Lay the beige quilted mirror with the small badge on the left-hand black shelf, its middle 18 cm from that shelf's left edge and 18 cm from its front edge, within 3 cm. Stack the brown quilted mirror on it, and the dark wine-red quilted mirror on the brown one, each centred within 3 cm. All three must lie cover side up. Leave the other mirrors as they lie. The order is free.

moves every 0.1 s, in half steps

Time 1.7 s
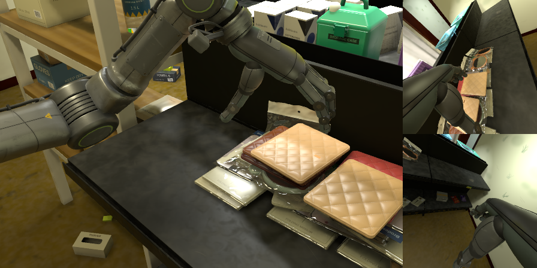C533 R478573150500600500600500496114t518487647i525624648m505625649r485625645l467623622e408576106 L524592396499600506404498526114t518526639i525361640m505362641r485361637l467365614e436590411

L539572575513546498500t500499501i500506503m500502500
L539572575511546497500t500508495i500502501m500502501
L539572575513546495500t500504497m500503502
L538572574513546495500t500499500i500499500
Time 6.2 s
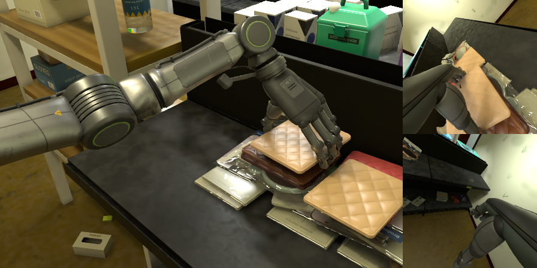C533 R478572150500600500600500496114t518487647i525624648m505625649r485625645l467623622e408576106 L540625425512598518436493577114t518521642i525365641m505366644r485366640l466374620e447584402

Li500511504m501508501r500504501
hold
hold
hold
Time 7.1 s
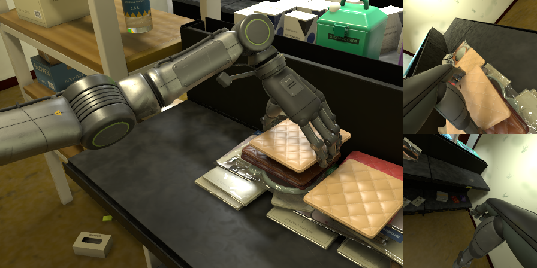C533 R478573150500600500600500496114t518487647i525624648m505625649r485625645l467623622e408576106 L540624425512598518436493577114t518521642i525365641m505367644r485365639l466374620e446585403

hold
L493496499
L487496502500496500500
L479496505500490500500
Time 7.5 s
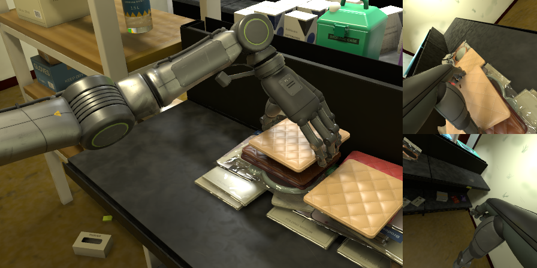C533 R478573150500600500600500496114t518487647i525624648m505625649r485625645l467623622e408576106 L539624425511598518435493576114t517521642i526365641m505367644r485365639l466374620e445585403

L462494511500478500500
L445494515499468499500
L433494519499460499500
L426496518497456497500
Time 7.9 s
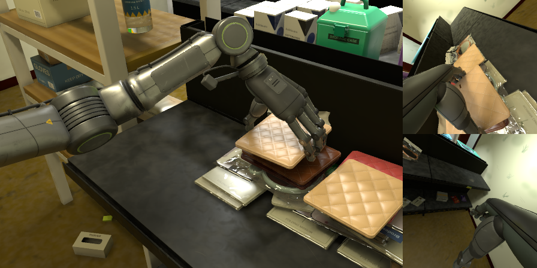C533 R478573150500600500600500496114t518487647i525624648m505625649r485625645l467623622e408576106 L531623428508598520422494563114t517521642i526365641m505367644r485365639l466374620e435593411

L426498521499454499500
L427502522499452499500
L433506522499452499500
L434510523496452499500
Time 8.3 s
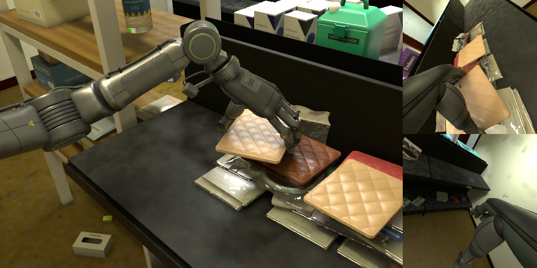C533 R478573150500600500600500496114t518487647i525624648m505625649r485625645l467623622e408576106 L519624432504598521408495539114t517521642i526365641m505367644r485365639l466374620e419598422

L437512523496452499500t498484504i499511504r501504501
L437512526497452497500
L437512526499452499500
L437512526499452499500
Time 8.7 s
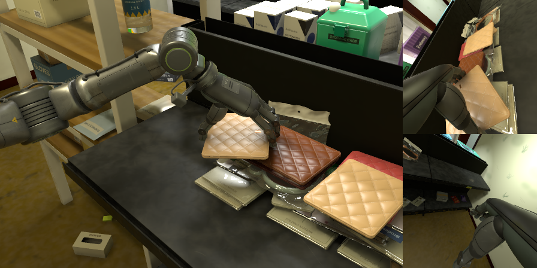C533 R478572150500600500600500496114t518487647i525624648m505625649r485625645l467623622e408576106 L509627436499598520401496513114t517521642i525365641m505367644r486366639l466374620e405599429

L437512526499452499500
L437512526499452499500
L439512525499450499500
L437512526500450500500
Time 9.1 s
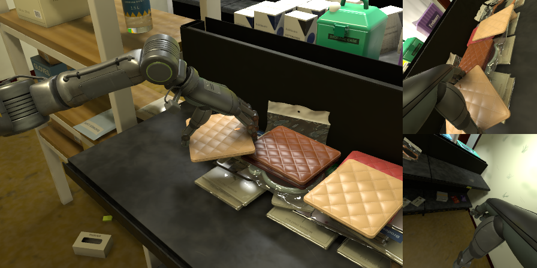C533 R478572150500600500600500496114t518487647i525624648m505625649r485625645l467623622e408576107 L499629440495598518401498485114t517521642i525365641m505367644r486365639l466374620e394596433

L437514526500450500500
L439514527501452499500
L437514526501452499500
L437512526501452499500t499485504i498511504
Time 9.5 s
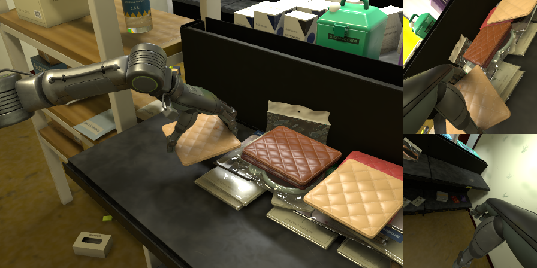C533 R478573150500600500600500496114t518487647i525624648m505625649r485625645l467623622e408576107 L490632444491598517408498461114t517521642i525365641m505367644r486366639l466374620e386593436

L437512526500452497500
L437512526501452499500
L437512529501452499500
L436514530500450500500
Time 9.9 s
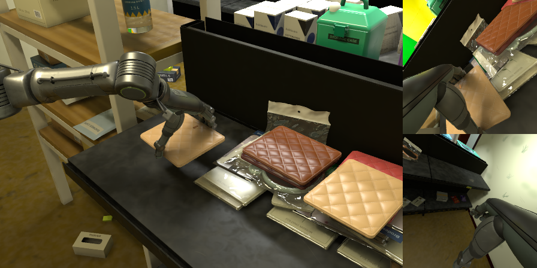C533 R478572150500600500600500496114t518487647i525624648m505625649r485625645l467623622e408576107 L479635450488598513424500434114t518522642i525365641m505367644r486366639l466374620e380590438

L433522536500450500500
L429534543501452499500
L427552555501456499500
L427566563501462499500
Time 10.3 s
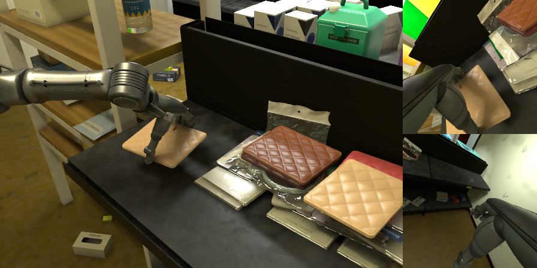C533 R478573150500600500600500496114t518487647i525624648m505625649r485625645l467623622e409576107 L468641457486599510445500417114t518522642i525365641m505367644r486366639l466374620e375588439

L438570557500470500500
L455566543501480501500
L474552525
L486538509
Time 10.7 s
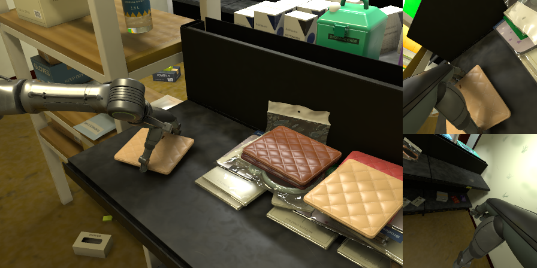C533 R478572150500600500600500496114t518487647i525624648m505625649r485625645l467623622e409577107 L461652464484598508455500411114t518522642i525365641m505367644r486366639l466374620e370592439

L493520502
hold
L497500497501498499500
L499496499
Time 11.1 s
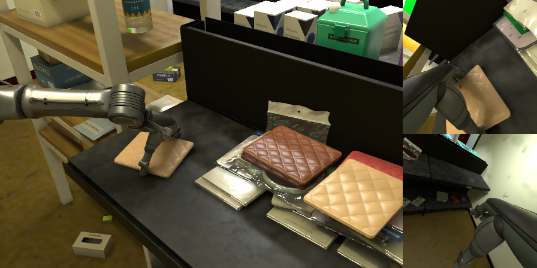C533 R478572150500600500600500496114t518487647i525624648m505625649r485625645l467623622e409577107 L460655464484598509455501411114t518522642i525365641m505367644r486366639l466374620e370595438

L499496499
hold
Lt499493502i500505502m500504501r500502501
Lt501500500i500500501m500500501r500500501
L497494497t500501500i500499500m500499500r500499500l500499500
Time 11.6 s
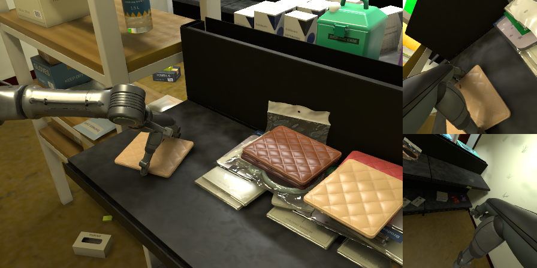C533 R478572150500600500600500496114t518487647i525624648m505625649r485625645l467623622e409577107 L461655464485598509456501410114t518522642i525364641m505366644r485365640l466374620e370595438

L499492499t500501499i500500499m500499499r500499499l500499499
Lt498500499i500501499m500499498r500499498l500499499
L497492500t498501499i500500499m500499498r500498498l500497498
L498486496t500505497i500495497m500495496r500495496l500495497
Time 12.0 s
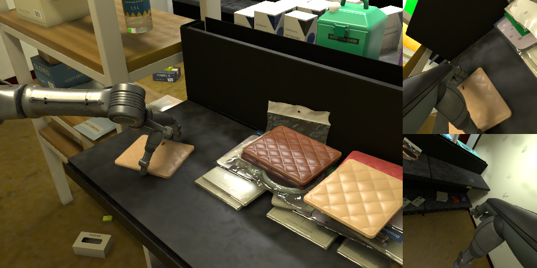C533 R478572150500600500600500496114t518487647i525624648m505625649r485625645l467623622e409577107 L461654464485598509456501410114t517524640i525364640m505365643r485364638l467375621e370594438

L501476493t503509495i500491493m500491493r500491494l500489492
L515460484499502499500t501511493i500488491m500489491r500489491l499486489
L535444475499504499500t500511490i500488489m500489490r500489491l498484485
L560434466497508497500t499510491i500491492m500490491r500490491l498489489
